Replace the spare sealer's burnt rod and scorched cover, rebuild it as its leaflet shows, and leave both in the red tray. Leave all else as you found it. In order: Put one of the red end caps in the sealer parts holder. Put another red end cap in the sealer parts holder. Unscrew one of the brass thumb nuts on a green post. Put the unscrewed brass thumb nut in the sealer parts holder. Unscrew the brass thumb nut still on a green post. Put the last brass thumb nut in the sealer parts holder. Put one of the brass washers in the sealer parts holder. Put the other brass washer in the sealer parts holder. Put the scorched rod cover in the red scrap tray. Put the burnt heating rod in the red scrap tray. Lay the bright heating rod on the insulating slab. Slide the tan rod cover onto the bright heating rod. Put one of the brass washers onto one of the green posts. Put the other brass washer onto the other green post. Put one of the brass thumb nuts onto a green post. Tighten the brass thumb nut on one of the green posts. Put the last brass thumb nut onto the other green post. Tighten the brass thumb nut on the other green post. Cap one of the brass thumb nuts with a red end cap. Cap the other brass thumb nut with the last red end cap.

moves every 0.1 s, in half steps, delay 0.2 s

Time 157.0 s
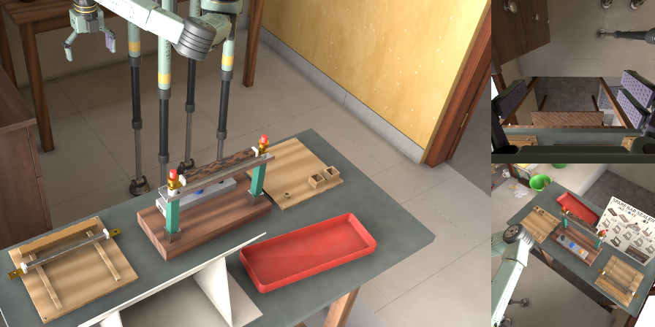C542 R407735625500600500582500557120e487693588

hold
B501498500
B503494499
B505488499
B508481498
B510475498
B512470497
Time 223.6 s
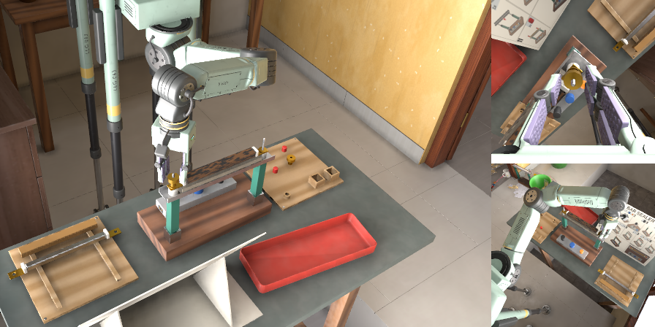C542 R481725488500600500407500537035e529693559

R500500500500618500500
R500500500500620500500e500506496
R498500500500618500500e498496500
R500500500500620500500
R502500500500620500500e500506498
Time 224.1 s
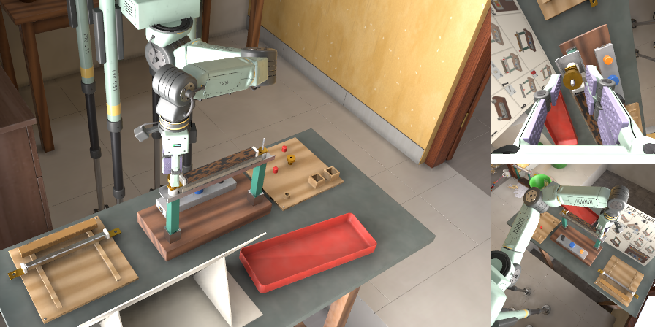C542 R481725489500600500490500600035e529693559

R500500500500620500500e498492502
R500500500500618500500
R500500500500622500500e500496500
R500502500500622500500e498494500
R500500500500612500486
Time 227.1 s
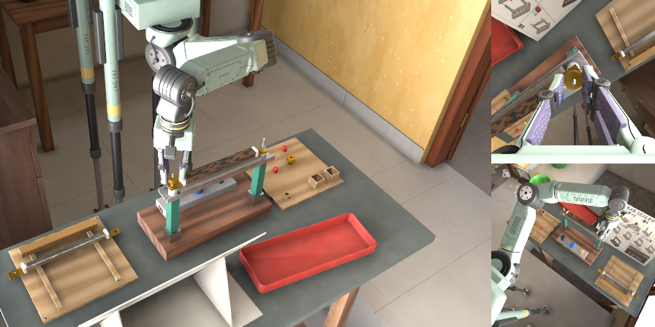C542 R482724489500600500400500493025e527683564

R500500500500378498500
R500500500500378498500e500500500
R502500500500382500500
R500500498500382500500e502506498
R500500500500390500500
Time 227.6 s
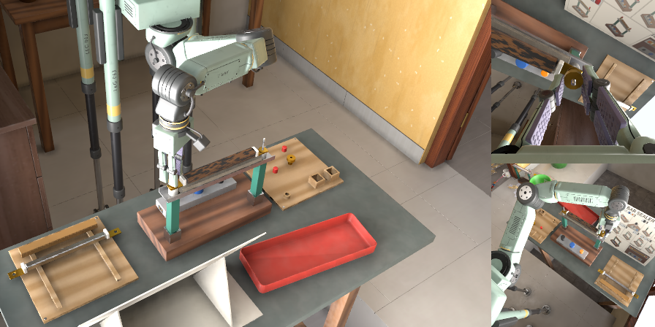C542 R481724489500600500462500408025e527683564

R500500500500428500500e500498500
hold
hold
R500502500500500500500
hold
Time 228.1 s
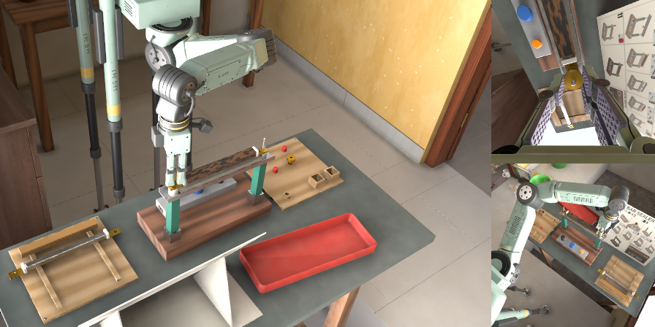C542 R481724489500600500534500406025e527682564

R500502500500500500510
R500502500500500500509
R500500500
hold
R500498500500508500500
R500500500500548500500
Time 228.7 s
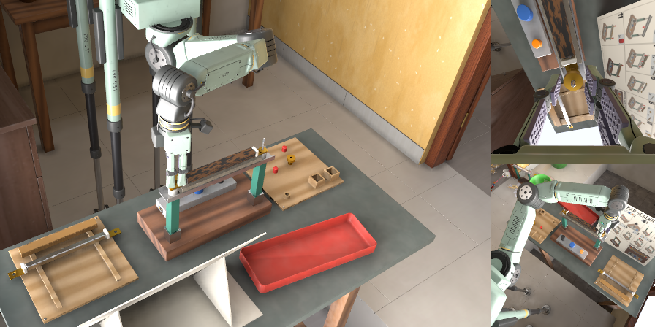C542 R481725489500600500534500406035e527682564

R500500500500592500500
R500500500500614500500
R500500498500620500500
R500502500500620500500
R500502500500620500500
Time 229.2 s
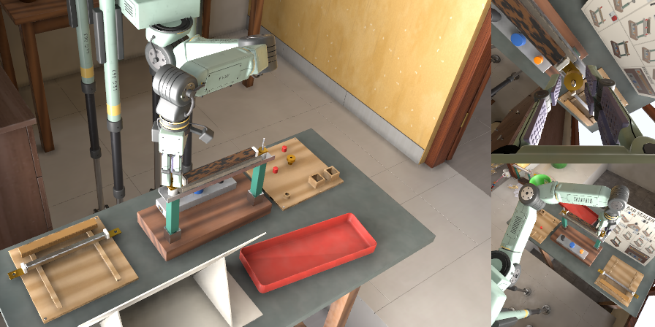C542 R481724489500600500480500402035e528686562

R500502500500622500500e503532486
R500500500500620500500e500510496
R500500500500620500500
R500498500500618500500e500500500
R500500500500618500500e498492502
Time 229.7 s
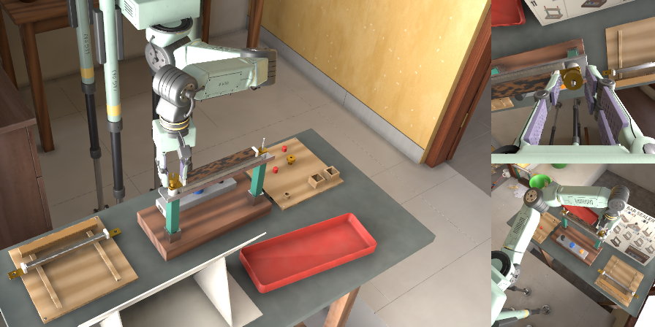C542 R481725488500600500404500473035e529692560

R500500500500620500500
R500500500500622500500e500502500
R500500500500618500500e500496502
R500500500500618500500
R500500500500618500500e500496502
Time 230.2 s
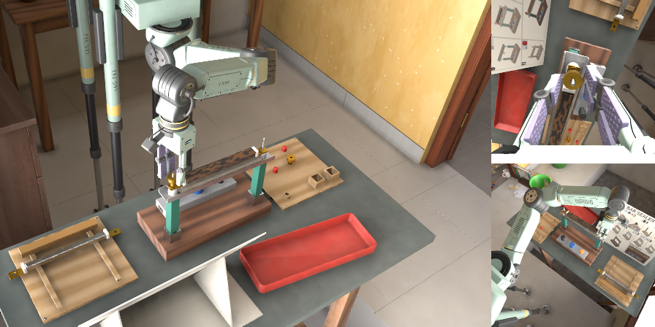C542 R481724489500600500432500573035e529692560

R500500498500618500500
R500500500500622500500e500506496
R500500500500618500500e500494502
R500500500500618500500
R500500500500620500500e500506498
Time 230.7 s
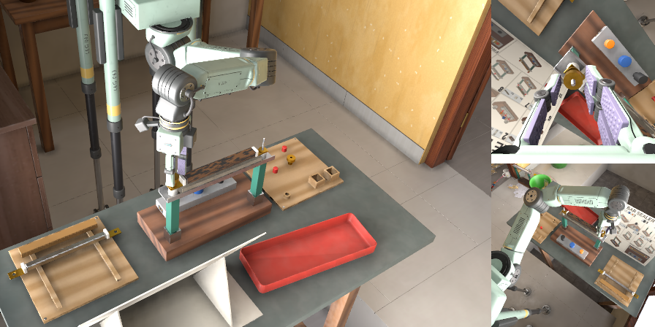C542 R481724488500600500533500594035e529693559

R500502500500622500500e500496502
R500500500500618500500
R500498500500610500486
R500500500500570500500
R500502500502528500500
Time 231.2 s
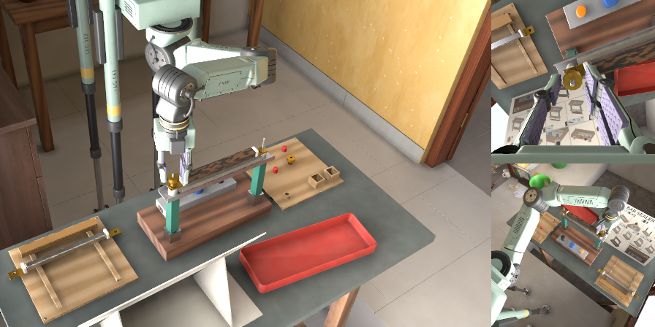C542 R481724488500600500599500514035e529693560

hold
hold
hold
R500500500500492500494
R500500500498450500500
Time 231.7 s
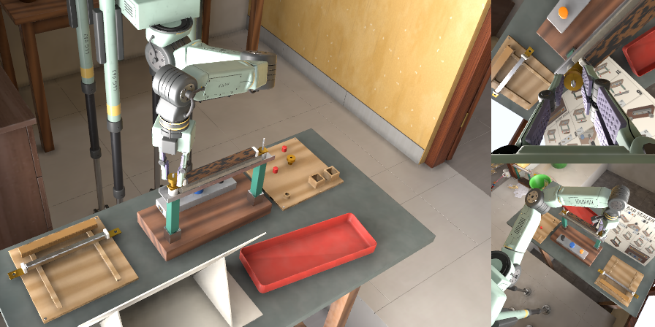C542 R481724488500600500598500482026e529695558

R500500500498406500500
R500500500500384500500
R500500500500382500500e495466514
R500500500500380500500
R502500500500380500500
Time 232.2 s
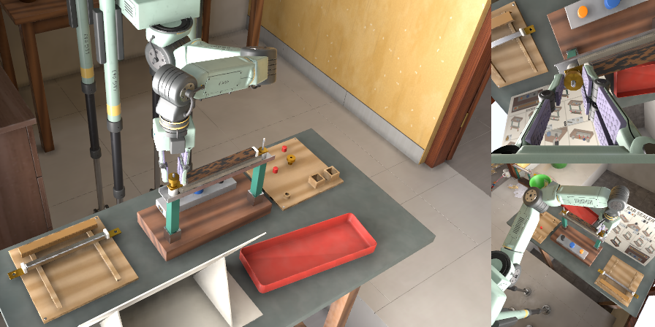C542 R481724489500600500593500537025e529691560

R502500500500380500500
R500500500500382500500
R500500500500380500500e496492502
R502500500500380500500
R502500500500380500500e500504496
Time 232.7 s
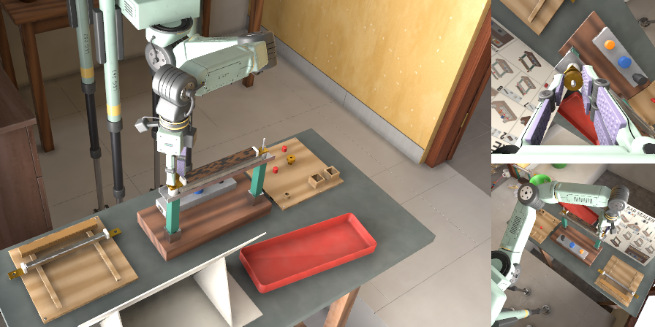C542 R481724488500600500521500598025e528683564

R500500500500380500500
R500500500500380500500e502506496
R500500500500380500500
R500500500500382500500e500504498
R500500500500382500500e500500500
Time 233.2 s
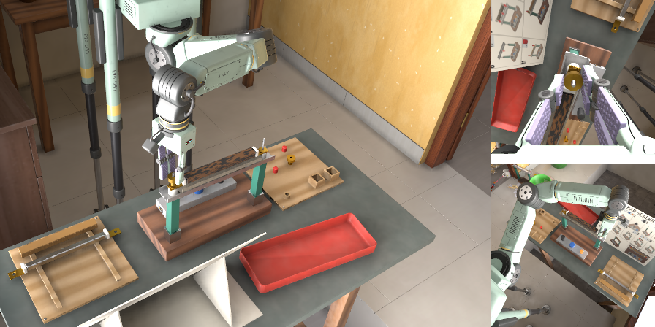C542 R481724488500600500416500554025e527683564

R500500500500380500500e502506498
R500500500500382500500e500500500
R500500500500382498500e498498500
R500500500500380498500e500498502
R500500500500378500500e500502498
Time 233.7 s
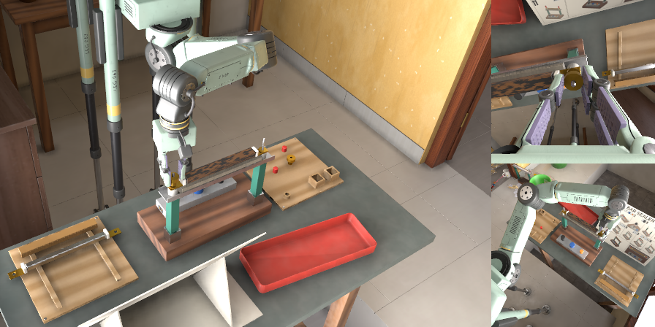C542 R482724488500600500413500451025e528683564

R500500500500380500500e500502498
R500500500500380500500
R500500500500390500500e496488506
R500500500500430500500
R500500500500472500500
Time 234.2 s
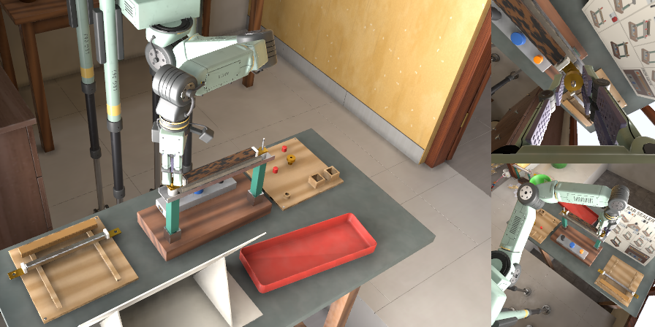C542 R482724488500600500493500400025e527682564

hold
hold
R500500500500500500510
R500500500500500500509
hold
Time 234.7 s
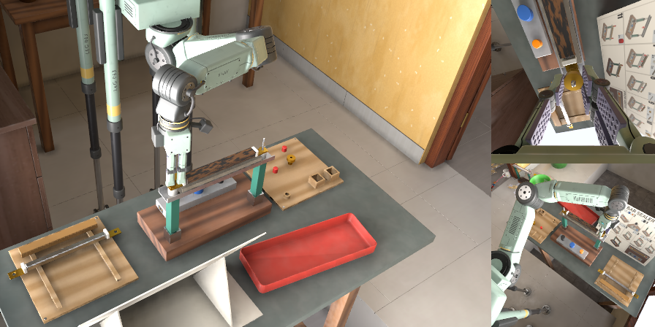C542 R481724489500600500534500406025e527681565

hold
R500500500500508500500
R500500500500548500500
R500500500500592500500e509530486
R500500498500616500500
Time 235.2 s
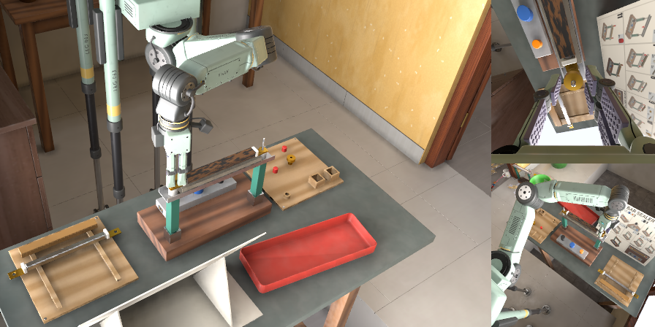C542 R481724489500600500532500405035e527681565

R500500498500620500500
R500500500500618500500
R500500502500618500500
R500502500500618500500
R500500500500618500500e500512492
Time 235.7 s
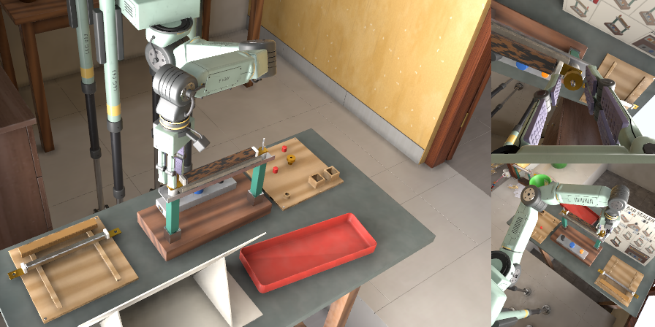C542 R482724488500600500449500414035e529689561

R500500500500620500500e500502498
R500498500500620500500
R500500500500618500500e498496500
R500502500500620500500
R500500500500620500500e500504498
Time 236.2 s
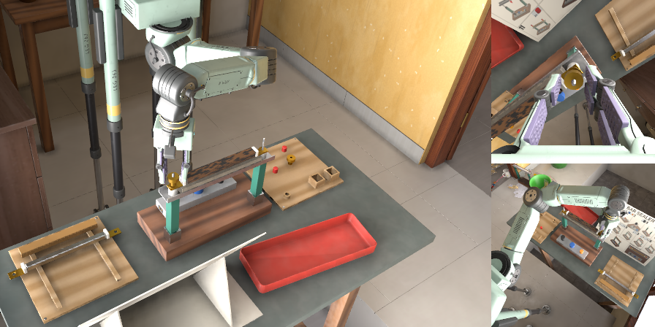C542 R482724489500600500401500516035e529692560

R500500500500618500500e500496502
R500500500500618500500
R500500500500620500500e500496502
R500500500500620500500e500494504
R500500500500620500500
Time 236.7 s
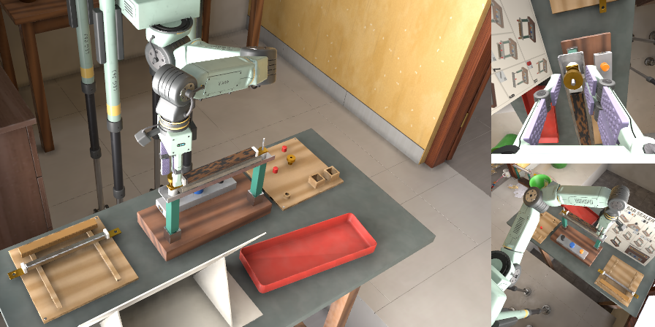C542 R482724489500600500469500595035e529692560

R500500500500618500500e500500500
R500500498500618500500e500496502
R500500500500618500500
R500500500500622500500e500498500
R500502500500618500500
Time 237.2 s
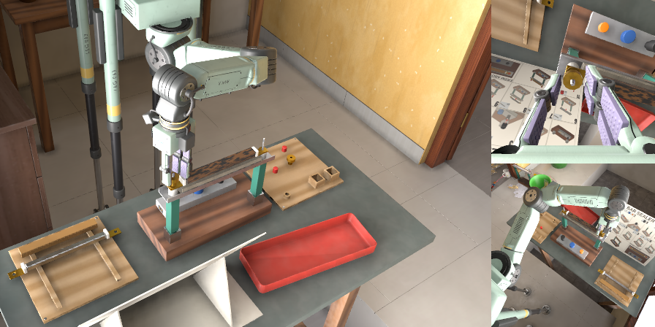C542 R482724488500600500569500572035e529692560

R500498502500608500486
R500500500500572500500e498508494
hold
R500500500500504500500
hold
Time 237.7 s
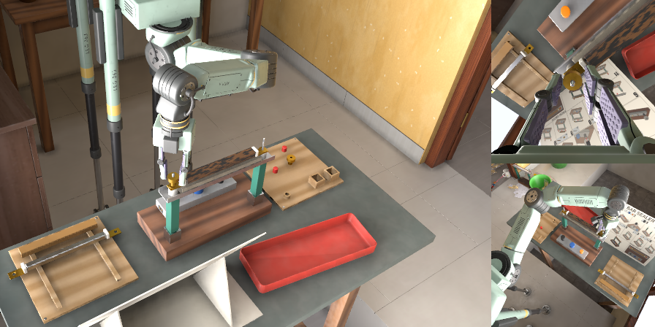C542 R482724488500600500599500485029e529694559

hold
R500500500500492500494
R500500500500452500500
R500500500500408500500
R500500500500384500500
